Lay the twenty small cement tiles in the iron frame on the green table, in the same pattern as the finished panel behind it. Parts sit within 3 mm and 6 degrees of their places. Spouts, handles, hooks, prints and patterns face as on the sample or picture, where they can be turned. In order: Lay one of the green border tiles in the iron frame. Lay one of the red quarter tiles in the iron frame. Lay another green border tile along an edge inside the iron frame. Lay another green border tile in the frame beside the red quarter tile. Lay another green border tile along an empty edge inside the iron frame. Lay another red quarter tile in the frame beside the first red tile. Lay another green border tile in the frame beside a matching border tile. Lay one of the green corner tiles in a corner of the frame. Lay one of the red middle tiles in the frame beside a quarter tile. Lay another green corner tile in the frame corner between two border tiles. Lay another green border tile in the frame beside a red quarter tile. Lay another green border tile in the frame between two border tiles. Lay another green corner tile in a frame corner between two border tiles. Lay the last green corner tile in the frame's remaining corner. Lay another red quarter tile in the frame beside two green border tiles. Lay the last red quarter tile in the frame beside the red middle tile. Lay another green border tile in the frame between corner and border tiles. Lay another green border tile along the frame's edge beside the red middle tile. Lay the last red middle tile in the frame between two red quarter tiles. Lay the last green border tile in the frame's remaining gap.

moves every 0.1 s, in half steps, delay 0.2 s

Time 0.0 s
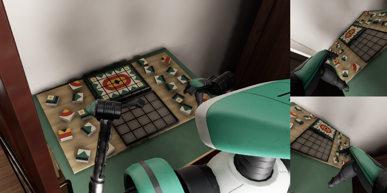C546 R559705439499600499464500593096t515488623i521606624m504606625r487607622l472604602e616712374 L478702406500600499536499407096t515512623i521394624m504394625r487393622l472396602e480710320

hold
B500496502
B501487507
B503475514
B505463521
B506454526
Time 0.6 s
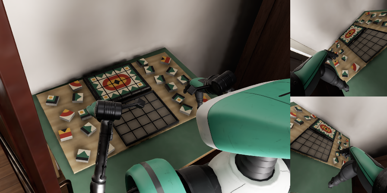C546 R560705440500600500463500593096t515488623i521606624m504606625r487607622l472604602e617712376 L479702405500600500537500407096t515512623i521394624m504394625r487393622l472396602e482710320

B506448530
B507445531
B507446531
B506450529
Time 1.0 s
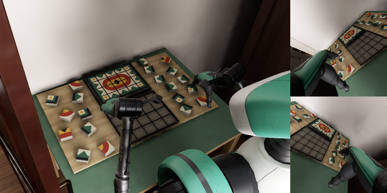C546 R570705450500600499456500590096t515488623i521606624m504606625r487607622l472604602e630712389 L492702409500600499545499410096t515512623i521394624m504394625r487393622l472396602e499710323

B505456525
B504465520
B503477513
B501490506
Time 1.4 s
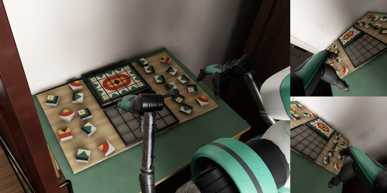C546 R578705461499600499448501586096t515488623i521606624m504606625r487607622l472604602e643712405 L504702413499600499552499414096t515512623i521394624m504394625r487393622l472396602e518710328

hold
hold
hold
hold
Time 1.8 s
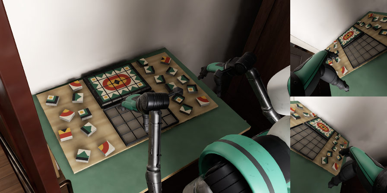C546 R579705462500600499447501585096t515488623i521606624m504606625r487607622l472604602e646712410 L505702413500600499553499415096t515512623i521394624m504394625r487393622l472396602e524710330

hold
hold
hold
hold
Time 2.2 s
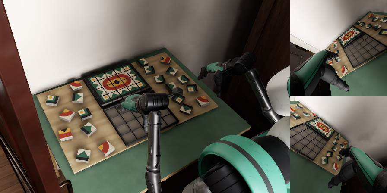C546 R579705462500600499447500585096t515488623i521606624m504606625r487607622l472604602e646712410 L505702413500600499553499415096t515512623i521394624m504394625r487393622l472396602e524710330

hold
hold
hold
R500498500
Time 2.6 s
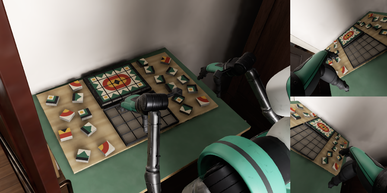C546 R578705462500600499447500585096t515488623i521606624m504606625r487607622l472604602e646712410 L505702413500600499553499415096t515512623i521394624m504394625r487393622l472396602e524710330

Re495506504 Le498506505
hold
Re496508506 L500498500e495508509
Le495508509
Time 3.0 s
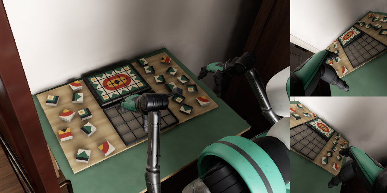C546 R579705462500600499447500585096t515488623i521606624m504606625r487607622l472604602e646712410 L505703413500600499553499415096t515512623i521394624m504394625r487393622l472396602e524710330

hold
Re492510508 Le495508509
Re490512508 Le494512511
Re491514510 Le493514514
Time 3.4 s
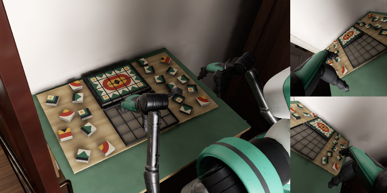C546 R579705462500600499447500585096t515488623i521606624m504606625r487607622l472604602e645714411 L505702413500600499553499415096t515512623i521394624m504394625r487393622l472396602e523711332

Re491510510 Le493510514
Re491512510 Le493512514
Re489512511 Le493512514
Re490514513 Le491514515
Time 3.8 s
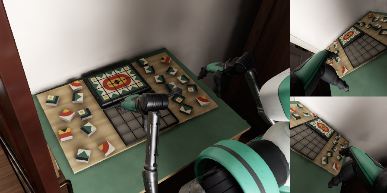C546 R578705462500600499447500585096t515488623i521606624m504606625r487607622l472604602e643717413 L505702413500600499553499415096t515512623i521394624m504394625r487393622l472396602e521714334

Re488514514 Le492514516
Re488514514 Le492514516
Re486514514 Le492514516
Re492512518 Le487512516
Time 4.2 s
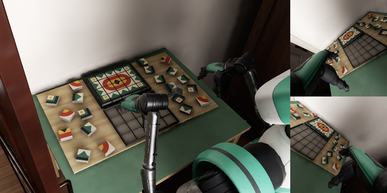C546 R579705462500600499447500585096t515488623i521606624m504606625r487607622l472604602e641719416 L505702413500600499553499415096t515512623i521394624m504394625r487393622l472396602e520717338

Re508506534 Le479508511
R497496499e534492560 Le464500502
R500496500e557478580 Le449492493
Re550478568 Le447490492
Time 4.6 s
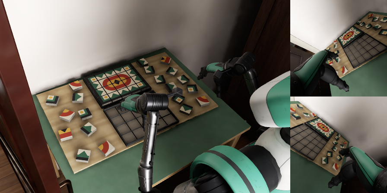C546 R578705462500600499447500585096t515488623i521606624m504606625r487607622l472604602e640722421 L505702413500600499553499415096t515512623i521394624m504394625r487393622l472396602e517719341

Re530486550 Le454490493
Re522488543 Le457490496
Re521486541 Le460490497
Re521486539 L502500499500502500500e464492498
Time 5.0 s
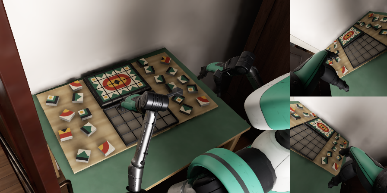C546 R579705462500600499447501585096t515488623i521606624m504606625r487607622l472604602e649718435 L505702413500600499554499416096t515512623i521394624m504394625r487393622l472396602e506717339

Re516488534 Le467492499
Re513490531 Le470492500
Re512490528 Le472492501
Re509490527 Le475492502
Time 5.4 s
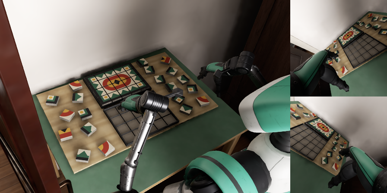C546 R579705462500600499447501585096t515488623i521606624m504606625r487607622l472604602e653715443 L505702413499600499553499415096t515512623i521394624m504394625r487393622l472396602e498715339

Re508492525 Le476494504
R500500500e507492523 L500500500e477494503
Re507492521 Le479494502
Re506494519 Le481494501
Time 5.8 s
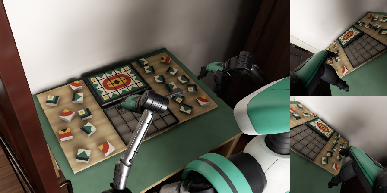C546 R579705462500600499447501585096t515488623i521606624m504606625r487607622l472604602e655712449 L505702413500600499553499415096t515512623i521394624m504394625r487393622l472396602e492713339

Re504496516 Le484496502
Re504496516 Le486496502
Re504494514 L500500500e486496502
R499500498e504496514 Le488496503
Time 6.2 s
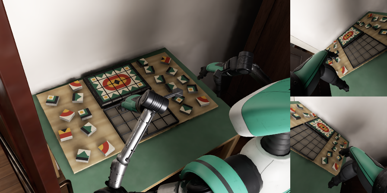C546 R579705462500600499447501585096t515488623i521606624m504606625r487607622l472604602e656711454 L505702413500600499553499415096t515512623i521394624m504394625r487393622l472396602e488712340

Re503496512 Le488498503
hold
Re503498507 Le492498501
hold
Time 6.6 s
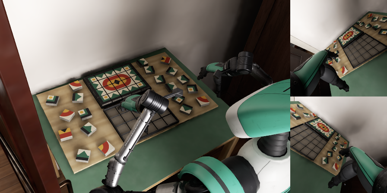C546 R579705462500600499447501585096t515488623i521606624m504606625r487607622l472604602e657709457 L505702413500600499553499415096t515512623i521394624m504394625r487393622l472396602e485711340

Re501500508 L500502500e492500501
R500500500501500502500 Le492498501
hold
hold
